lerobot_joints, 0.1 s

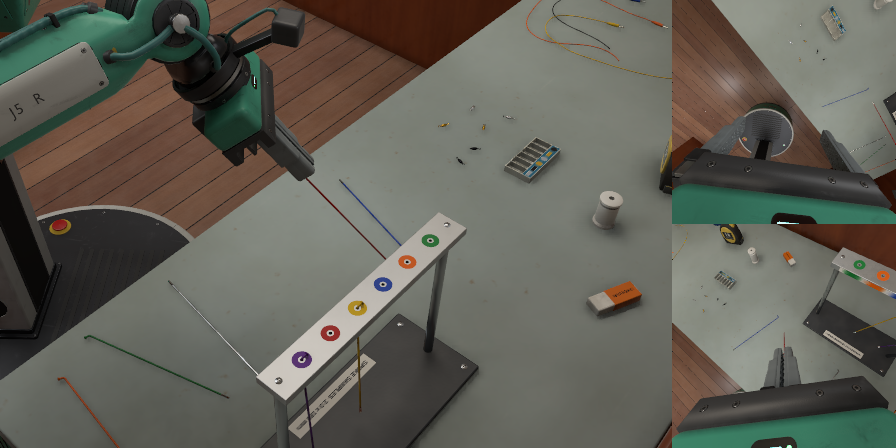R joints -4 85 12 131 71 -71 36, 500 -421 188, 56 5 -83, 10 -100 0, 2. L joints 101 4 -80 79 -82 102 -104, 571 -89 287, 0 0 -100, 0 -100 0, 110. Torso joints 620. Camera 540 -1020 718, 0 70 -72, 100 1 1
{"right_j1.pos": -4.4, "right_j2.pos": 84.8, "right_j3.pos": 11.5, "right_j4.pos": 130.5, "right_j5.pos": 71.0, "right_j6.pos": -70.7, "right_j7.pos": 36.2, "right_grip.pos": 2, "left_j1.pos": 100.5, "left_j2.pos": 4.1, "left_j3.pos": -80.2, "left_j4.pos": 78.7, "left_j5.pos": -81.6, "left_j6.pos": 102.2, "left_j7.pos": -103.6, "left_grip.pos": 100, "t1.pos": 619.9}

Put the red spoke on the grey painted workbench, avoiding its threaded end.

{"right_j1.pos": -13.2, "right_j2.pos": 73.2, "right_j3.pos": 18.2, "right_j4.pos": 136.7, "right_j5.pos": 58.1, "right_j6.pos": -75.6, "right_j7.pos": 39.6, "right_grip.pos": 0, "left_j1.pos": 100.6, "left_j2.pos": 4.2, "left_j3.pos": -80.2, "left_j4.pos": 78.8, "left_j5.pos": -81.6, "left_j6.pos": 102.3, "left_j7.pos": -103.6, "left_grip.pos": 100, "t1.pos": 619.0}
